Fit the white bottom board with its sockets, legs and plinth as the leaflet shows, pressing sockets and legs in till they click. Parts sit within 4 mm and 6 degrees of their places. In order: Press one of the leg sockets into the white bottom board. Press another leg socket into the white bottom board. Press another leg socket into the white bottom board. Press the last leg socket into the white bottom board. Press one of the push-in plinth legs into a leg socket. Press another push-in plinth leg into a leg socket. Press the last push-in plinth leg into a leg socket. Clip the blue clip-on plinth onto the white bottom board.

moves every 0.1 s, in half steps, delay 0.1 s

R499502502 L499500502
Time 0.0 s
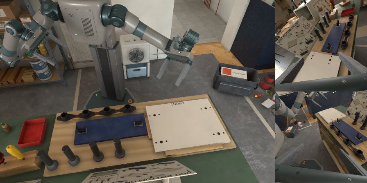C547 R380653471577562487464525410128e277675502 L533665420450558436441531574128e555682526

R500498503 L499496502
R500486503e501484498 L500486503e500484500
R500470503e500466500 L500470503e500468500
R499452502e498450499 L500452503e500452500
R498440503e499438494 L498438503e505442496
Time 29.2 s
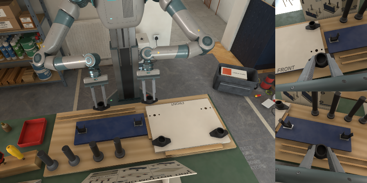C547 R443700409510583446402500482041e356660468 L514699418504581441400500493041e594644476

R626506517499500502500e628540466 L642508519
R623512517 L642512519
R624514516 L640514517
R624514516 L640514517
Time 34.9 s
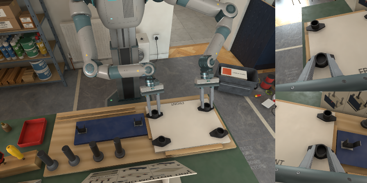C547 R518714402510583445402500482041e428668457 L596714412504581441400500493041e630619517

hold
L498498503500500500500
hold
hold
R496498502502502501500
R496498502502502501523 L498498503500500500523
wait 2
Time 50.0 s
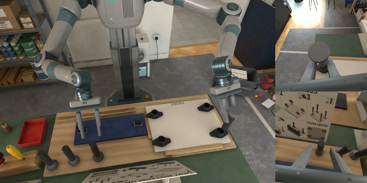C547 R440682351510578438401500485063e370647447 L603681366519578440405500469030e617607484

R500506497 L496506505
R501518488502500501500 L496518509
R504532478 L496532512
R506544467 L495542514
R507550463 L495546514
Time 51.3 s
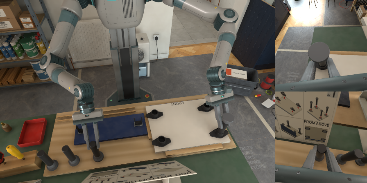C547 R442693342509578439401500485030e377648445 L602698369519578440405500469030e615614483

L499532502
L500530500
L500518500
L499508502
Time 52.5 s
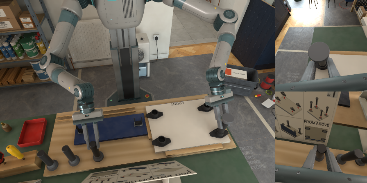C547 R442693342509579439401500485030e377648445 L602698369520577440405500469030e615614484

R499480504500500497500 L498498503502500501532
R503466510502502494500 L499500504500500500500
R510460520507504487500 L497490510
R518462530510508480500 L492478519500500500500
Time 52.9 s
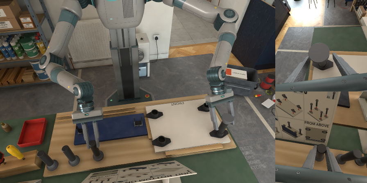C547 R442691343510578439401501485030e376647445 L602697368519578440405500469083e616614484

R527468542514510473500e498506506 L483458534500500503500
R531476549518512468500e499516512 L470442548501498508500
R533478553519514464500 L449438557503496517500
R533480553520514462500 L429444564505492528500
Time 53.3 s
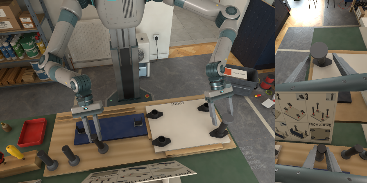C547 R446684349519581445402518493030e375649446 L599690374517578440405497469083e620609489

R533480553520514462500 L410452566505490538500
R534478552520514462500 L398456567507490545500
R536478553521514464500 L392458568508488547500
R534478552521514464500 L389458568506488549500
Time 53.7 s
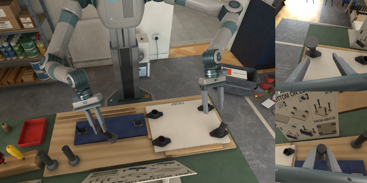C547 R452681357531581451407537503030e374652449 L586682384506581442409481464083e623607494

R536478553519514464500 L391460569506488549500
R534478552519514464500 L389460568506490549500
R534476552520514462500 L389458565508490550500
R534476552520514462500 L388454562508490550500e509496521
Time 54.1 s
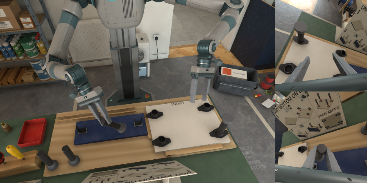C547 R458677366544579457418555516030e373656452 L568675395487582445420458457083e626606500

R533476553520514462500 L386454556508488550500e507496515
R534474552520514462500 L383452549506488549500
R534474552520514462500e510540534 L381450545506490549500
R533476551520514462500e513540534 L380446539506490549500
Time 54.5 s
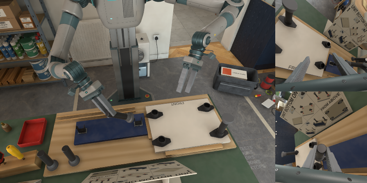C547 R464673374558572462434569529030e373661457 L549667404468578446438440450083e628605503

R533474551519514464500e513542537 L381446538506490549500
R533474551519514464500e514540539 L381446535506490549500
R533474551520514462500e517540542 L384448534506490549500
R533474551520514462500e517542544 L385450530506488549500
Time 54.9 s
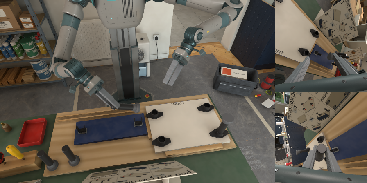C547 R470668383569563464452577542030e375668464 L529658410451568446461427444083e627608502

R533474551520514462500e522544545 L393464514506488549500
R533474551519514464500e525544548 L399482496505490548500
R530474547519512464500 L410504474504490545500
R528476543517512466500 L419520459504490542500
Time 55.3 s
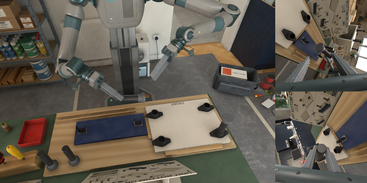C547 R475664391578551464474579555030e379675472 L511651413437554445486422439083e624616498

R521480532513508475500 L425530451504492532500
R515488523510506483500 L430534447502494524500
R508492513 L436532452
L446530459
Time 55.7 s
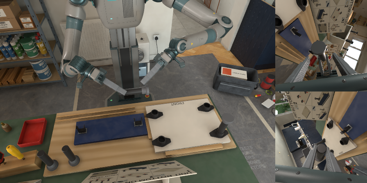C547 R479660397584541463490577563030e382681478 L498655405429542443505423436083e615629491

R499500504500500497500 L463522473
L479514485
L489506495
hold
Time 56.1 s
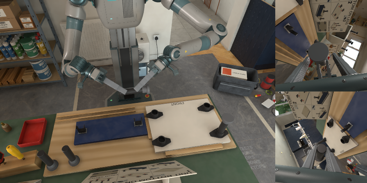C547 R480660397584539463492577563030e382681479 L490659399429540443508423436083e608635486

R499500502
hold
hold
L500500503500500500460
L500500503500500500460
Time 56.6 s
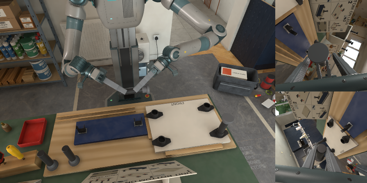C547 R480660397584539463492577563030e382681479 L490659399429540442508423436083e608635485

L500502503500500500460
L499502502500500500460
L499502502500500500465
L499500502
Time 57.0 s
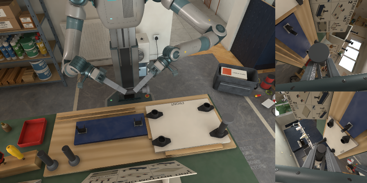C547 R480660397584539463492577563030e382681479 L490660399429540443508423436031e608635485

R500500503500500500534
hold
hold
hold
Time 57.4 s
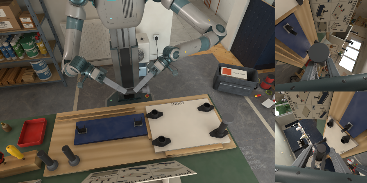C547 R480660397584539463492577563064e383682479 L490660399429540443508423436030e608635485

R496500505 L502500504
R491498506 L506500505
R480496508499500502500 L516502502498502496500
R464492509496498505500 L528506498497504490500
R448494500493496513500 L534510490495506484500
